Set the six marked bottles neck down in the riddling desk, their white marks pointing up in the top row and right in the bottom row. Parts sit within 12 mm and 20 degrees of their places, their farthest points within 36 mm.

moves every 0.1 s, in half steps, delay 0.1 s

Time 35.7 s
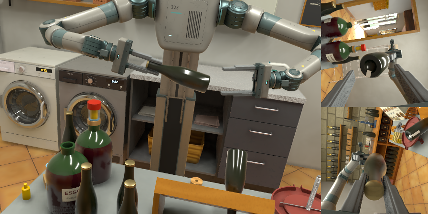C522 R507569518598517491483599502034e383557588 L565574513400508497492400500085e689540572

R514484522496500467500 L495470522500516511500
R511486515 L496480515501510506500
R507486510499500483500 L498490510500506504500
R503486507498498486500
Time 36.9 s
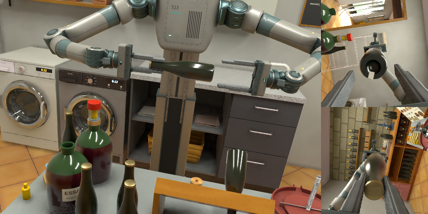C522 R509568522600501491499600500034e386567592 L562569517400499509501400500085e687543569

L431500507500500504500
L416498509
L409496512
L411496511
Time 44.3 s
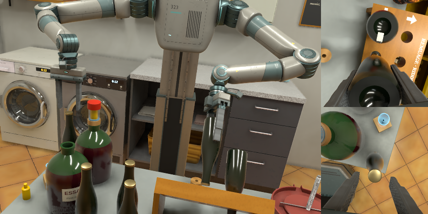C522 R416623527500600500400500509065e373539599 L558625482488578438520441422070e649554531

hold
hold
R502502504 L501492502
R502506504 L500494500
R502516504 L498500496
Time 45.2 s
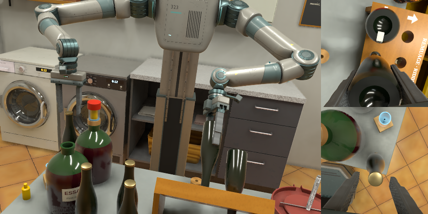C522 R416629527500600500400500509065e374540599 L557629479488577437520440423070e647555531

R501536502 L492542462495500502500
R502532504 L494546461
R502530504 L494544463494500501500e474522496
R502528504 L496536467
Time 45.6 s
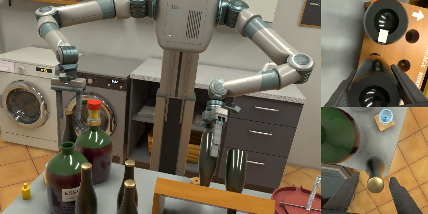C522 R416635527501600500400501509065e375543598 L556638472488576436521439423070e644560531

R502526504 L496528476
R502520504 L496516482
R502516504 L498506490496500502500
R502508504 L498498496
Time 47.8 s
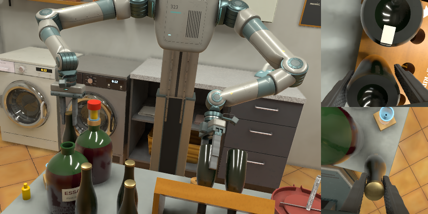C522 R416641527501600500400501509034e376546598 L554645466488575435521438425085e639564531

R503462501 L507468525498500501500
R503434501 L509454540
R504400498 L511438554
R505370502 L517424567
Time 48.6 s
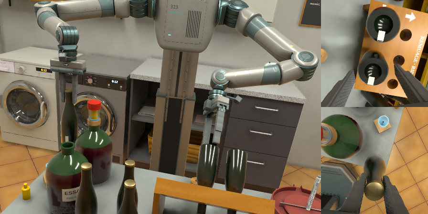C522 R416613527500600500400500509034e373537600 L557626482485574434520437425085e649557533

R503350501499500498500 L501450541491528510500
R506354504 L497456532490536511500
R514368507499500494500 L496462526488538512500
R525388511499500487500 L497462523486540513500
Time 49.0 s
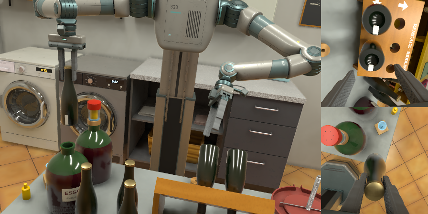C522 R416587527502600500400502509034e372528600 L556617489468568435509433426085e661551540

R540416515497500477500 L497462523483540512500
R555442519495500469500 L498460525482542513500
R569466522494500463500 L498460525482542513500
R580482521496500456500 L500458524482540513500
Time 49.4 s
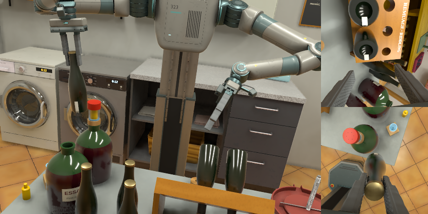C522 R423577530515599499402516509034e371526603 L556612492450560438498427431085e669548546

R587490518497500453500 L503458523482540513500
R592492514496500451500 L504456524479538512500
R594494510496500451500 L504456524479538512500
R597492507496500451500e497504517 L505454526479538512500
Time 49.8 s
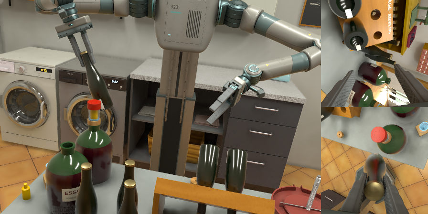C522 R437576532542591496410542508034e370526609 L556605496433550445488419442085e678543554

R600492503495500450500 L507454525480538513500
R601490501495500450500 L510452526478538514500
R603488496494500448500 L509452529478538514500
R604486493495500450500 L509450531478538514500
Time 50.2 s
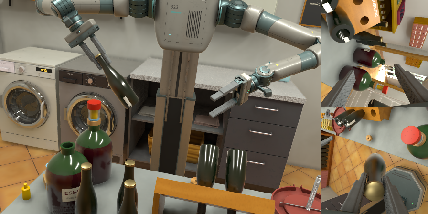C522 R454576532565575494425566507034e369527612 L557597500419538456483412456085e683541561

R607486489496500447500 L511448530478538514500
R608484487496500447500 L512448532478538514500
R610482486495500445500 L515448533479536516500
R611480483495500445500 L514444536478536519500
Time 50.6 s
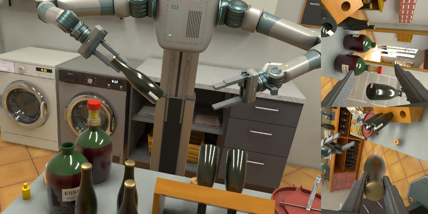C522 R472575530584554492446584505034e370533609 L558588504408526471482406472085e687541568

R612476481495500445500 L516442537478536519500
R614474480495498445500 L517440538479536521500
R611472479495500445500 L517440538480534520500
R608472478496500447500 L517442538483534521500
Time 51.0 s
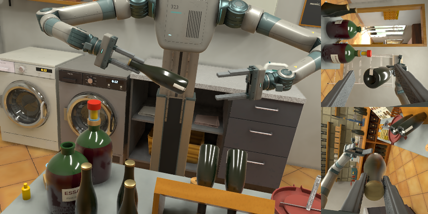C522 R491572526596528491472596502034e374545602 L561579510402513489488402487085e688542571

R597472481496500451500 L516446537484530518500
R581474486496498458500 L513454534488526516500
R561476490496498467500 L510466526490518513500
R540482495498500475500 L506478517495512509500
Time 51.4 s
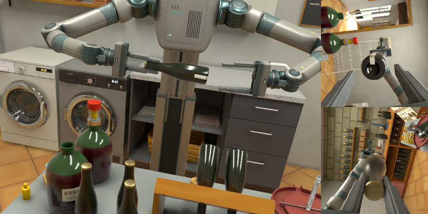C522 R506569523599505491495600501034e382561594 L564571516400503505497400497085e688543571

R522484499 L503486512
hold
L498496505498500501500
hold
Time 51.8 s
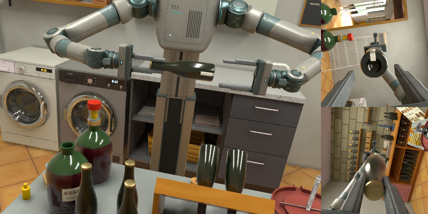C522 R510568522600501490499600501034e386565592 L564568517400500509500400499085e688543571

hold
hold
L496498502
L492498501501502502500
L478498501
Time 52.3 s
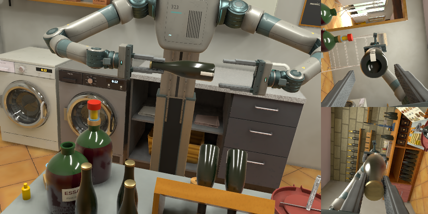C522 R510568522600501490499600501034e386566592 L564569517400500509500400500085e688544571

L461498502
L442498502
L426498507500502500500
L415498510
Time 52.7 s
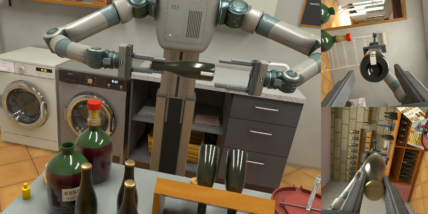C522 R510568522600501490499600501034e386566592 L559569517400499510501400499085e685546567

L408498510
L413496511
L422496511
L439496510
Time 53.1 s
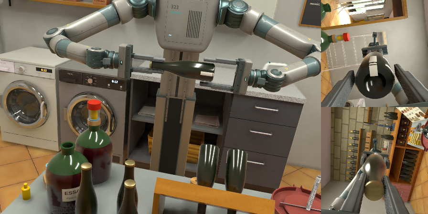C522 R510568522600501490499600501034e386566592 L544569518401499511501400499085e679551559

L457496511
L475498507
hold
L497498503
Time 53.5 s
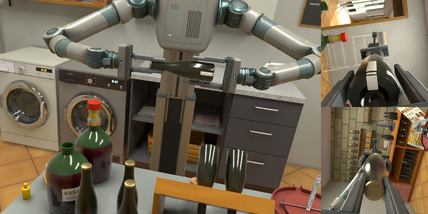C522 R510568522600501490500600501034e386566592 L535568519401499511501400499085e674554555

hold
hold
L500498504498500501460
L500498504498500501460
L500498504500500500460
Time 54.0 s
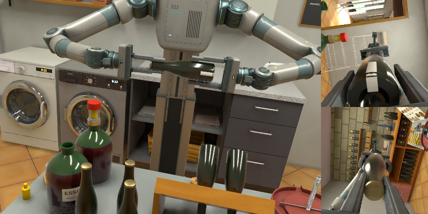C522 R510568522600501490500600501034e386566592 L535568519401499511501400499070e674554554

L502498504500500500490
L501498502500500500490
L501498502500500500490
hold
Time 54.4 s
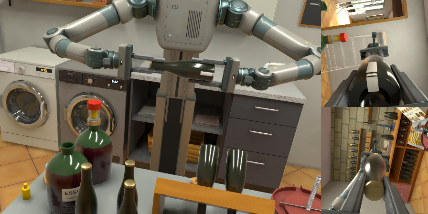C522 R510568522600501490500600501034e386566592 L535568519401498510502400499070e674554555

L500498504
hold
hold
hold
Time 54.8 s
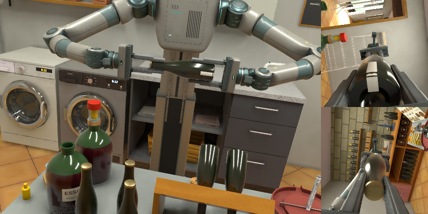C522 R510568522600501490500600501034e386566592 L534568519401498510502400499070e674554555

hold
R502494504498500490531
hold
hold
R502500504499500494500
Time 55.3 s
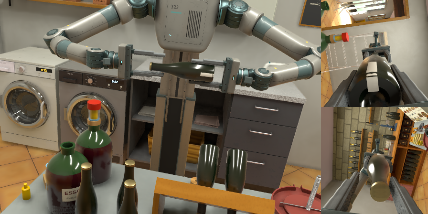C522 R510567522600498491502600500065e386567592 L535569519401500510500400499070e674554554

R495500504
R486498504
R468500506e489490514
R445502509e481482526
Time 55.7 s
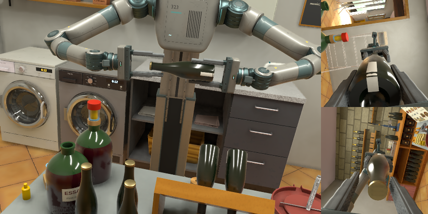C522 R509567522599496491504600500065e387568593 L535569519401500510500400499070e674554554

R424502512e475476537 L500496500498498501500
R411502511e473474543 L501498497495494498500
R415502512e477474537 L502504490491490495500
R430502509 L503510483487486490500
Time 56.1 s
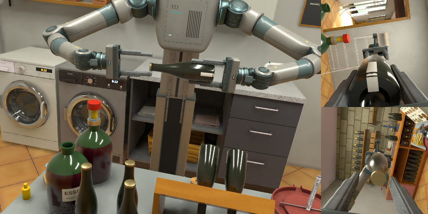C522 R496568523599496490504600500065e382564600 L535570518400502508499400501070e674553554

R453500508 L506516475483480486500
R474500505 L511524466478476479500
L516528462474472476500
L519530459475472474500
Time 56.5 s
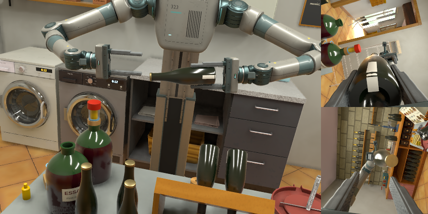C522 R488569524599496490504600500065e379561604 L536574513401513495487401510070e676549555

L521530460474474472500
L524532456476474471500
L528532455475476469500
L530530454477476469500
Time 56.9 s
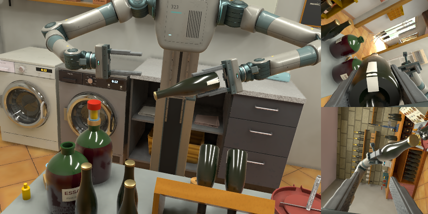C522 R488569524599496491504600500065e379561604 L539581505407529476466408520070e677537552

L535530451478478466500
L539530450479478463500
L542532446481480462500e452408451
L545530445482482460500e450422457
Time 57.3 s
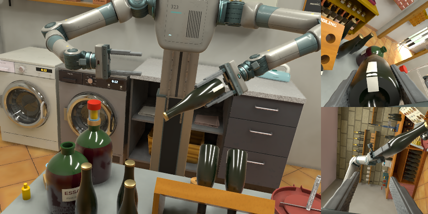C522 R488569524599496491504600500065e379561604 L545588496420544459444421525070e672518543

L549530443484484459500e456440465
L553530441486484458500e460452470
L555528442486486458500e459464472
L558528439488486457500e462468473
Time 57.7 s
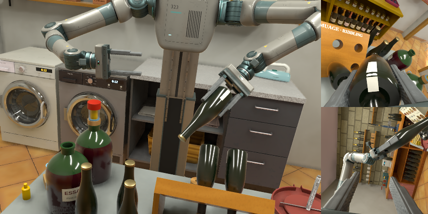C522 R488569524599496491504600500065e379561604 L554595486439559447423441524070e663505536

L562526437489488457500e460472474
L565524434491490456500e461478476
L565522434491492456500e461484476
L566518431493494455500e462490478
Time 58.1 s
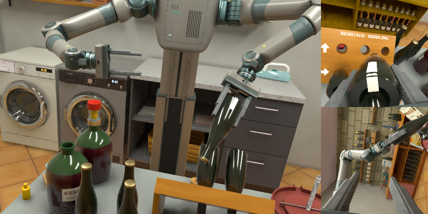C522 R488569524599496491504600500065e379561605 L565602475460570440408465520070e655499531

L563518435495494459500e466498478
L556516438494496463500e469506479
L543514448496496471500e474512481
L529510461495498480500e483516486
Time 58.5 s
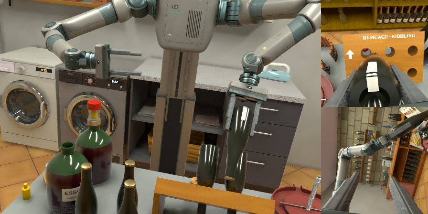C522 R488569524599496491504600500065e379561605 L576606463481576438402490517070e649498527

L515504476e492518493
L508500488e504520498
L504496498497500499500e507516501
Le504510500
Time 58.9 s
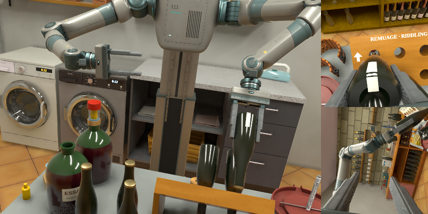C522 R488569524599496491504600500065e379561605 L578609458487577437401497517070e647500525

hold
hold
hold
hold
L499494503e502510499
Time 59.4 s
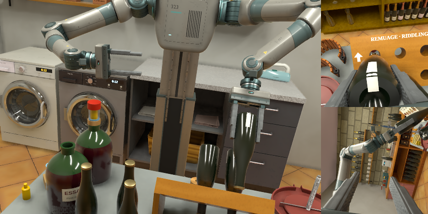C522 R488569524599496491504600500065e379561605 L579609458487577437401497517070e647502525

L499496498e504516500
L498502495e506526499
L497508488e506532499
L495518480e502546495
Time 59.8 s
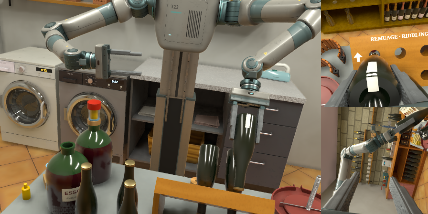C522 R488569524599496491504600500065e379561605 L578610457487577437401497517070e648504525

L495528474e499560494
L492538467e499574494
L493546464496502502500e494576492
L492548462e485568491
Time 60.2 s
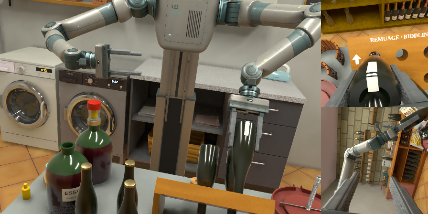C522 R488569524599496491504600500065e379561605 L577617452487577437401497517070e648516524

L492544462494500501500e477554488
L492536468e472542486
L493530475496500500500e475532489
L494520483e484524494
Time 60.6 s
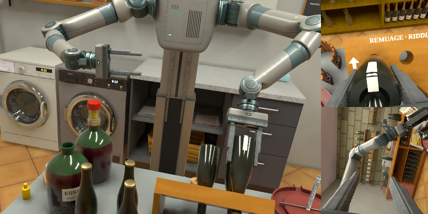C522 R488569524599496491504600500065e379561605 L576625445487576436401497517070e645523523

L497508488e489516496
L499502498e492512497
L500496500e497504499
Le497502499
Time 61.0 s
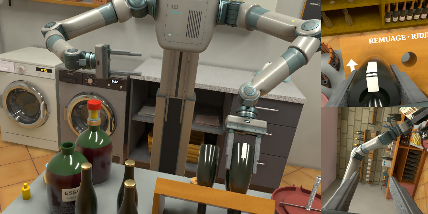C522 R488569524599496491504600500065e379561605 L575629442487575435402497517070e643527522

hold
L500492504498500501500
hold
hold
L502496504500500500500
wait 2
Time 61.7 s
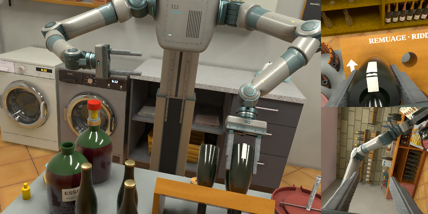C522 R488569524599496491504600500065e379561605 L575629442487575435401497517070e642527522

hold
L502496504500500500515
hold
hold
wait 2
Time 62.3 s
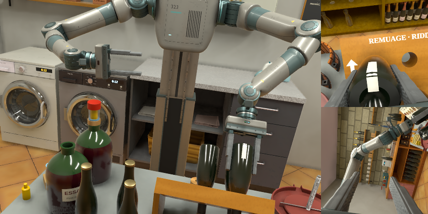C522 R488569524599496491504600500065e379561605 L575629442487575435401497517070e642527522

hold
hold
R501500497501500502500 L501494508
R499502494501500506500 L503482516498500501500
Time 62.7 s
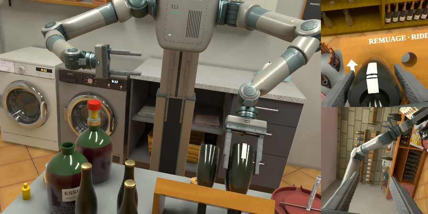C522 R487569524599496491504600500065e379561605 L575629442487575435401497517085e642527522

R498506486502500514500 L506464528
R497510477503500523500 L510450542
R494516468506500532500 L512434556
R491520460507502541500 L516422570501500502500
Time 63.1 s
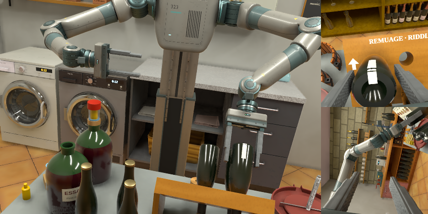C522 R487570521599505491496600501065e379559602 L576623447487574435401497517085e646524523

R487522456508502547500 L511412574499500507500
R481522454509502549500 L504412573499500512500
R480522454507502550500 L492416565496502520500
R475522454507502550500 L480420557494502527500
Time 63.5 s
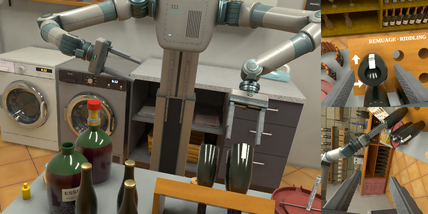C522 R484574513595531491470595506065e378550594 L577608459483573434402493517085e656517529

R471522456507504550500 L467428550494504536500
R468520457505504550500 L459434545493506543500
R465518461505502550500 L455444542493508547500
R464516464505502550500 L455450542493510549500
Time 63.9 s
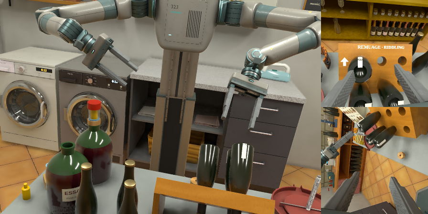C522 R479578505582557491444582510065e379542585 L571596467467566432406474520085e666517537

R462514464505500550500 L456458544495512548500
R459514468505500550500 L459464545497514547500
R456514469503500551500 L460470548500516548500
R454512470503500551500 L464474547502518548500
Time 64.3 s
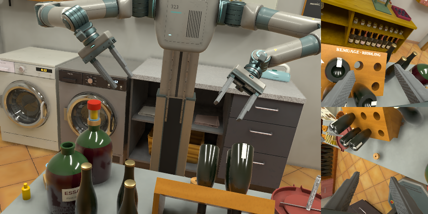C522 R471582498559581494420559513065e384533573 L563589475444550434420446527085e676527548

R455510472503498551500 L467480550505520546500
R453508473505496550500 L471484552506522543500
R452508476504496549500 L476486554508524542500
R450508476504496549500e542460442 L480488557512526541500
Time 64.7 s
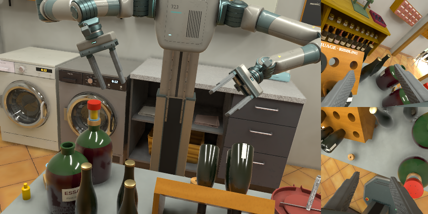C522 R464584494536593496408536512065e388529566 L558587482427537442438429533085e680535555

R452512480503496547500 L485486559514528537500
R454518481502496543500 L491486559518530536500
R463526486503496536500 L496482559519530533500
R471532489501496528500 L501480561523532531500
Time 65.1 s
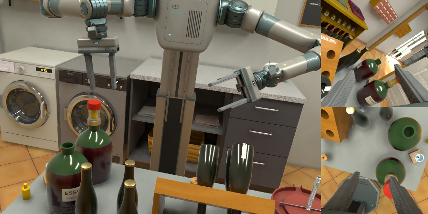C522 R456586490511599499401511511065e394523557 L556585492412523458461414534085e684544563

R482532495501498517500 L505474561524532529500
R491530500500498509500 L513472562527532525500
R496520502 L515466563528532523500
R499510503501500502500 L520460564529534520500
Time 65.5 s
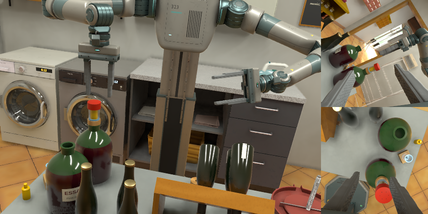C522 R454592488500600500400500509065e398523554 L557581502403513478482405526085e685546567

L525454561530534517500
L529452559531532515500
R499498503 L525456552527528512500
L522460545524524509500
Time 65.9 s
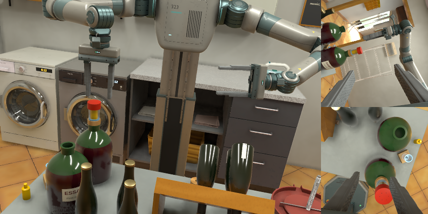C522 R454593488500600501400500509065e398524553 L562573512400504498495401510085e687541568

L517470532516518506500
L512478521511512504500
hold
hold
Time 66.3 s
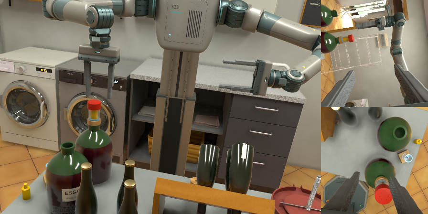C522 R453593488500600500400500509065e398524553 L564569517400501509500400501085e688539569

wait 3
L497498503
R496498502
L496498502
hold
hold
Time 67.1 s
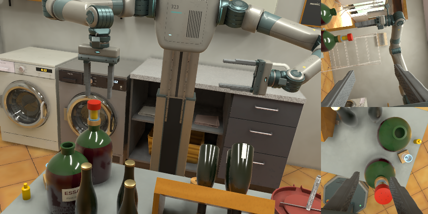C522 R453593488500600500400500509065e398524553 L564569517400500509500400500085e688539568

hold
hold
B505499506
B515498517
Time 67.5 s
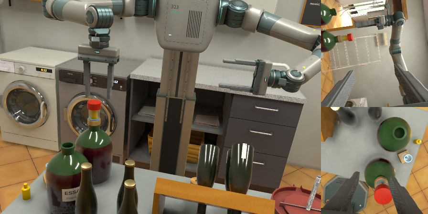C522 R453593488500600500400500509065e398524553 L564568517400500509500400500085e688539568

L500500500 B527497530
B537496540
B544495547
R501502497 B546495550
